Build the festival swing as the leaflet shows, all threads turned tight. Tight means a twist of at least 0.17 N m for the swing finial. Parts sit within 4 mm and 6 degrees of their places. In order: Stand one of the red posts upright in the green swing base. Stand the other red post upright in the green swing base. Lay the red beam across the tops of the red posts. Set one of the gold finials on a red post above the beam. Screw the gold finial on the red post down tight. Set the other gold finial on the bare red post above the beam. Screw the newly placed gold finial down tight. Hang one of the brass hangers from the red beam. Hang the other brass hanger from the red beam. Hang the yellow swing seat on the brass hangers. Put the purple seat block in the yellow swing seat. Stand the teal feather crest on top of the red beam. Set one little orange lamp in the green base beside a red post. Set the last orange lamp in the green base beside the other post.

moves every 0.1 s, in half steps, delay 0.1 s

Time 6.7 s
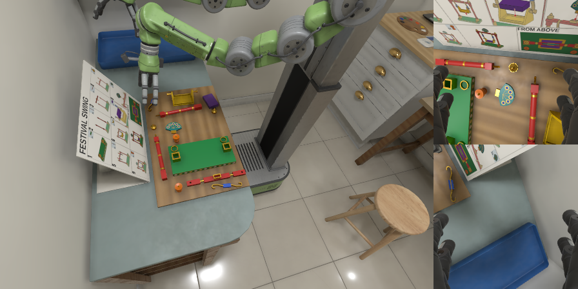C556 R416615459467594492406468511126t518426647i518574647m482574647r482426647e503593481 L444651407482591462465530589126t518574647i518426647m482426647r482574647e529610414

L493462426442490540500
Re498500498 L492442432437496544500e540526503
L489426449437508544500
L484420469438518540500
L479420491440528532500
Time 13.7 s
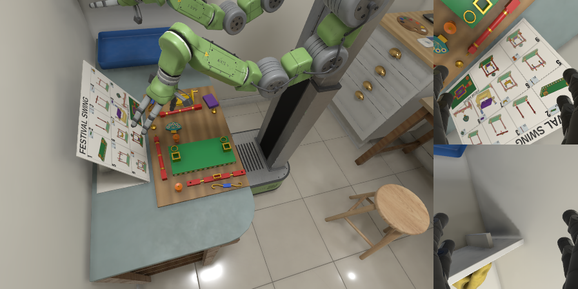C556 R408598473416531545449483416126t518426647i518574647m482574647r482426647e522611477 L460635368464593490458474413126t518574647i518426647m482426647r482574647e550611392

R482430461601466510500
R487438447607470509500
R490450435615474511500
R493466424623476512500
R499488416627480514500
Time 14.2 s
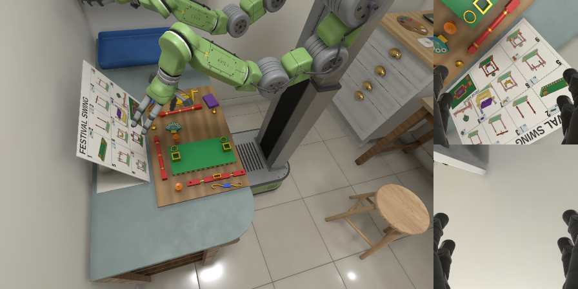C556 R402579460404486526472564428126t518426647i518574647m482574647r482426647e526614478 L460635368464593490458474413126t518574647i518426647m482426647r482574647e550611392

R504506410629482516500
R510520405634484520500e507518512 Le498498500
R516528407634486528500e503518512
R519540413630486534500e499516512 Le498498500
R523558418630484534500
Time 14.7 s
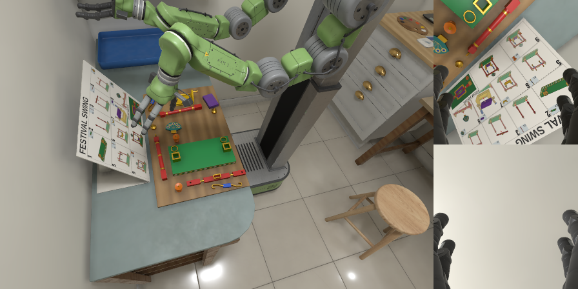C556 R404580433409466477460586531126t518426647i518574647m482574647r482426647e529618481 L460635368464593490458474413126t518574647i518426647m482426647r482574647e550611392

R526580428628484534500e495526510 L502498502
R528590442623480538500e497502510
R533596456617474539500 Le496504498
R536604472613472537500
R537608490606470533500
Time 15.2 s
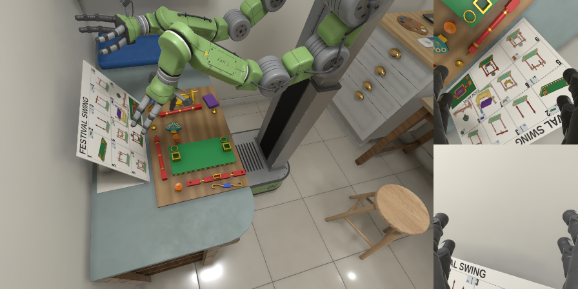C556 R412603413426492433434492574126t518426647i518574647m482574647r482426647e529622484 L460635368464593490458474413126t518574647i518426647m482426647r482574647e550610392

R535602508600468528500
R534604526596468524500
R533598542589468520500
R530592556583470517500
R528584566579470511500
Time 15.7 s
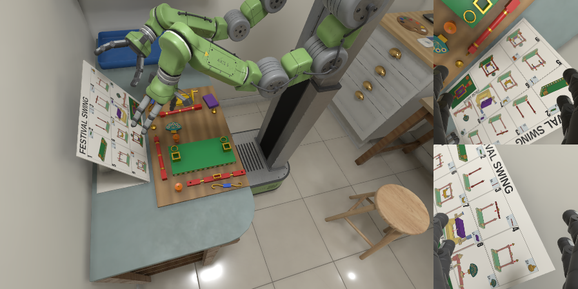C556 R422633416443541429433427512126t518426647i518574647m482574647r482426647e529622486 L460635368464593490458474413126t518574647i518426647m482426647r482574647e550611392

R527574574575470507500
R525564579570472504500
R523554581562476502500
R523542579556478498500
R523534575550480497500
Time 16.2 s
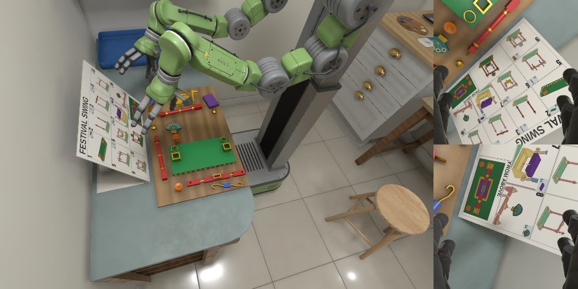C556 R428654438454577456445436446126t518426647i518574647m482574647r482426647e530622487 L460635368464593490458474413126t518574647i518426647m482426647r482574647e550611392

R520526569544482495500
R518518561538486496500
R515512551532488496500
R513508541524490496500
R510504529518494495500
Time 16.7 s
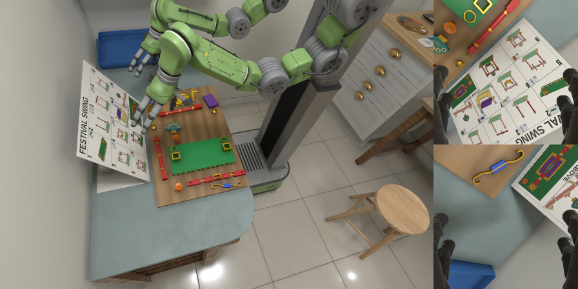C556 R433661456462591482456465417126t518426647i518574647m482574647r482426647e530621488 L460635368464593490458474413126t518574647i518426647m482426647r482574647e550611392

R507502520512496497500
R504500508506498500500
hold
hold
hold
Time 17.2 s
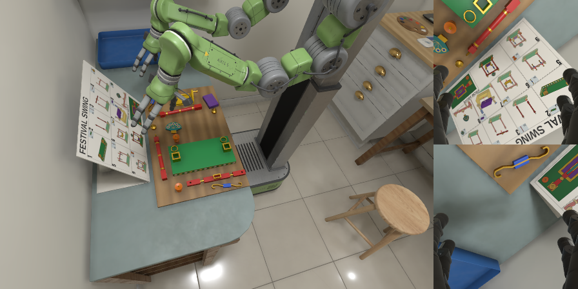C556 R435662461464593490458474413126t518426647i518574647m482574647r482426647e530621488 L460635368464593490458474413126t518574647i518426647m482426647r482574647e550611392

L497520508502512496500t500494500i500506500m500506500r500494500
L489546517505524490500t500489500i500511500m500511500r500489500
L482570525509538487500t500489500i500512500m500512500r500488500
L478586531513548485500t500491500i500511500m500511500r500489500
L476594536515552487500t500494500i500511500m500511500r500489500
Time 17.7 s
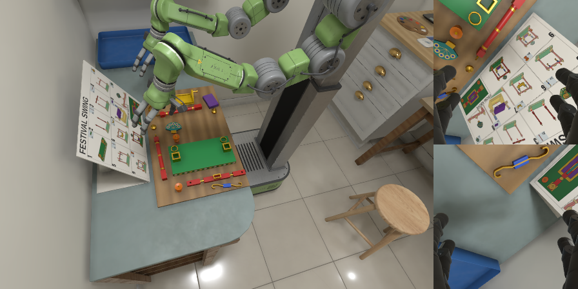C556 R435662461464593490458474413126t518426647i518574647m482574647r482426647e530621488 L458644371469595499442481421111t518564647i518437647m482437647r482563647e547611391

L476594536517552491500t500495500i500511500m500511500r500489500
R502498502 L478594535520552493500t500495500i500511500m500511500r500489500
L478588535518550497500t500493500i500511500m500511500r500489500
L482572529516540499500t500492500i500511500m500511500r500489500
L487550521512528501500t500491500i500511500m500511500r500489500
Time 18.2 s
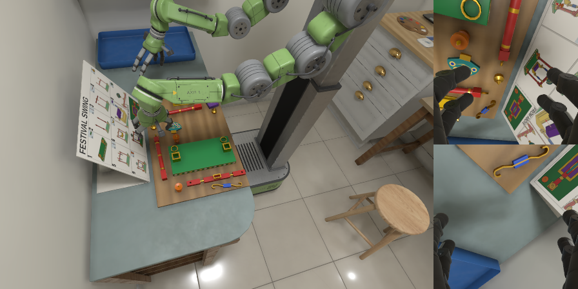C556 R435662461464593490458474413126t518426647i518574647m482574647r482426647e530621488 L451670381485595527410498456084t518554647i518453647m482453647r482547647e535610387

L495524510506514502500t500491500i500512500m500512500r500488500
L502506504502504502500t500491500i500512500m500512500r500488500
Lt500492500i500512500m500512500r500488500
Lt500490500i500506500m500506500r500494500
Lt500488500i500505500m500505500r500495500
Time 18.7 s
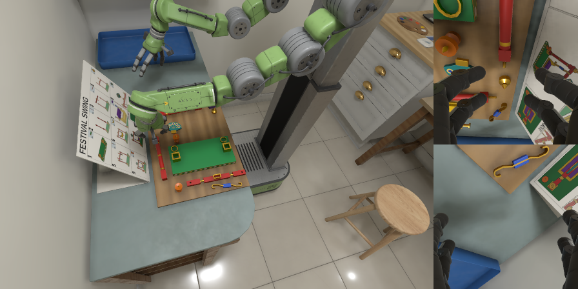C556 R435662461464593490458474413126t518426647i518574647m482574647r482426647e530621488 L449677384489593534405500468053t518540647i518470647m482470647r482530647e530608385

Lt500488500
Lt500494498i500511497m500511497r500489497
L502498500t500498500i500501500m500501500r500499500
Lt500498500
Li500496501m500496501r500504501
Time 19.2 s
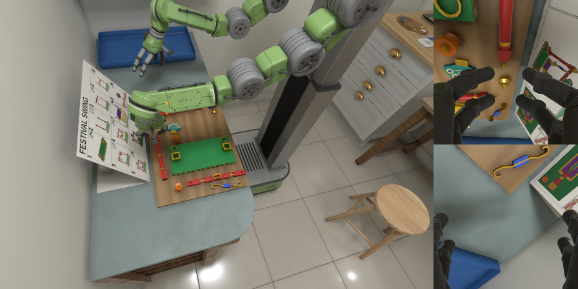C556 R435662461464593490458474413126t518426647i518574647m482574647r482426647e530621488 L449677384489593534405500468030t518526646i518480646m482480646r482520646e530608385

hold
hold
L504514506
L505530512498502500500
L503544514
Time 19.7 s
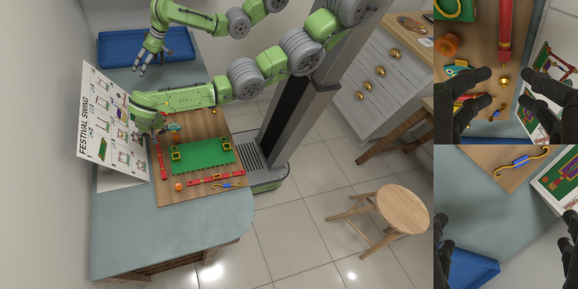C556 R435662461464593490458474413126t518426647i518574647m482574647r482426647e530621488 L449678385489593534405500468032t518524647i518476647m482476647r482524647e530608385

L499548514
L499546512
L501536510
L501526508
L502518506
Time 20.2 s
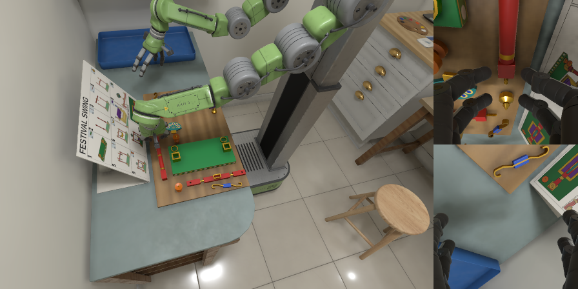C556 R435662461464593490458474413126t518426647i518574647m482574647r482426647e530621488 L449691388490594534405500469032t518524647i518476647m482476647r482524647e527608386

hold
L502500502
hold
hold
L504498500t500497500i500503500m500503500r500497500
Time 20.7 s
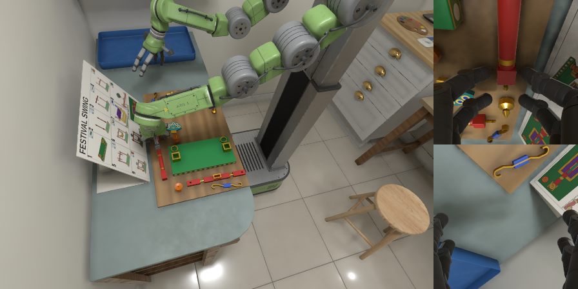C556 R435662461464593490458474413126t518426647i518574647m482574647r482426647e530621488 L448693389489594533405500469032t518524647i518476647m482476647r482524647e526607386

Lt500495500i500505500m500505500r500495500
Lt500495500m500505500r500495500
Lt500495500i500505500m500505500r500495500
Lt500495500i500505500m500505500r500495500
Lt500496500i500505500m500505500r500495500
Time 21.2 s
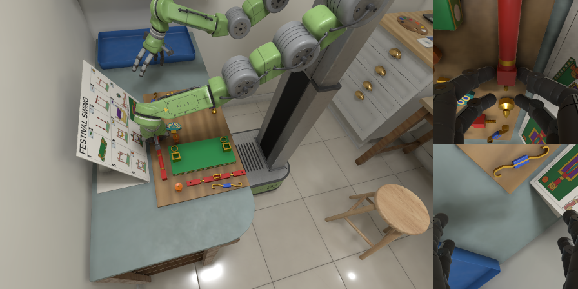C556 R435662461464593490458474413126t518426647i518574647m482574647r482426647e530621488 L448693389489594533405500469021t518518647i518481647m482482647r482518647e526608386

Lt500497499i500504499m500505499r500495499
Lt500493497i500511496m500510496r500490496
Lt500490496i500516494m500514494r500486494
Lt500495498i500508497m500504498r500496498
Lt500497499i500505498m500497501r500503501
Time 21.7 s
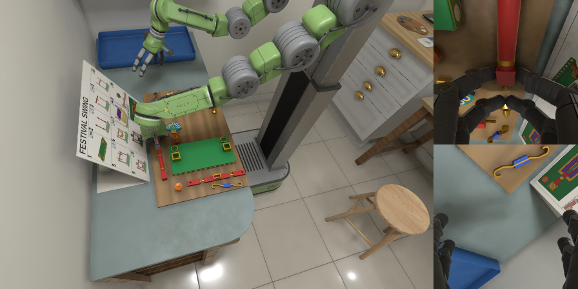C556 R435662461464593490458474413126t518426647i518574647m482574647r482426647e530621488 L448694389489594533405500469015t518515646i518484646m482493643r482507643e526608386

hold
Lt500497499i500504498m500497501r500503501
L504494500m500498501r500502501
L504478498t500498499i500504499m500498501r500502501
L506456494
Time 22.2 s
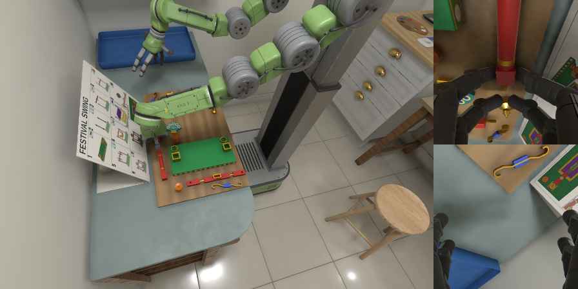C556 R435662461464593490458474413126t518426647i518574647m482574647r482426647e530621488 L449693388489594533405500469016t518516646i518483646m482489645r482511645e526608386

L509432483
L512412473t500496499i500505499m500501500r500499500
L512402469
L512398467502500500500t500495498i500507498m500502499r500498499
L514402463t500495498i500508497m500503499r500497499
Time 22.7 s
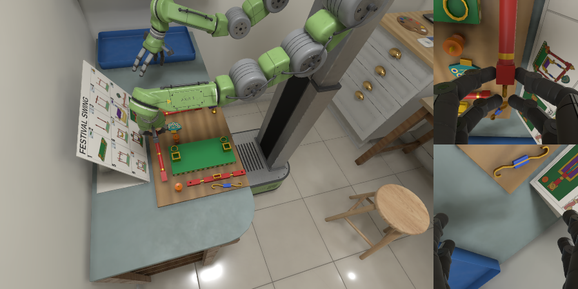C556 R435662461464593490458474413126t518426647i518574647m482574647r482426647e530621488 L451672383488594533405499469016t518515646i518483646m482489645r482511645e532609385

L515408459t500494498i500509497m500503499r500497499
L515416455m500503499r500497499
L517422451i500509497
L519428451
L517428457
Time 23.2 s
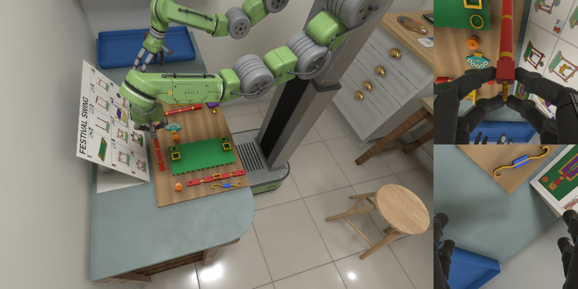C556 R435662461464593490458474413126t518426647i518574647m482574647r482426647e530621488 L455649370488593534405499469016t518515646i518483646m482492644r482508644e533601380

L516422469496500498500
L519422483486502495500m500499500r500501500
L532454500463504488500m500501500r500499500
L545490513443504482500
Re496502498 L551510519435504480500e525514571
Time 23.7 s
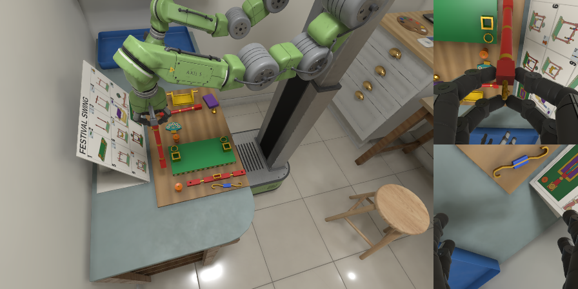C556 R435662461464593490458474413126t518426647i518574647m482574647r482426647e530621488 L461633364494599515405499470016t518515646i518483646m482492644r482508644e534592380

Re496504498 L551516519437504480500e528510568
L543514513447502483500e521512553
Re496500498 L531510508461502488500i500508498m500499500r500501500e514508537
L516506503480502493500t500496499i500507498m500498501r500502501
Lt500497499i500505498m500497501r500503501
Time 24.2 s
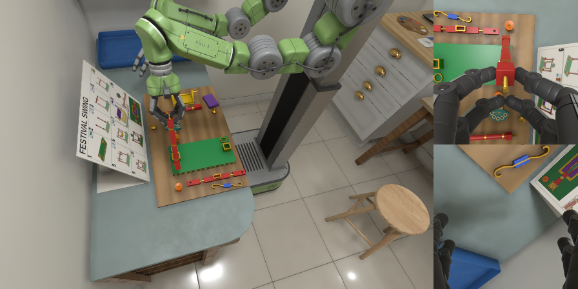C556 R435662461464593490458474413126t518426647i518574647m482574647r482426647e530622488 L472636366508595469404499473016t518515646i518483646m482492644r482508644e541596395

Li500506498
Lt500496499
Lt500495498i500507497m500501499r500499499
L504500502506500502500t500491497i500512496m500506497r500494497
L504500500514502503500i500513495m500507497r500493497
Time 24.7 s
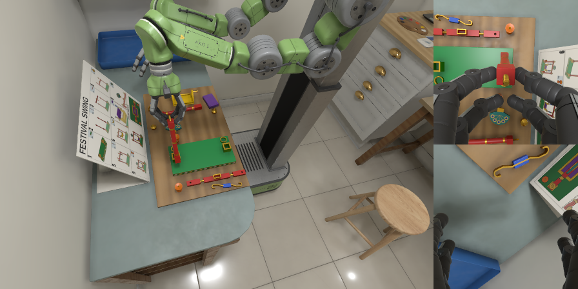C556 R435662461464593490458474413126t518426647i518574647m482574647r482426647e530622488 L472636366508595469404500473016t518515646i518483646m482491644r482509644e541596396

L504500496518502505500t500491497
L504500496520502505500
L506502496518502505500
L504500498514502505500
L504498500508500503500
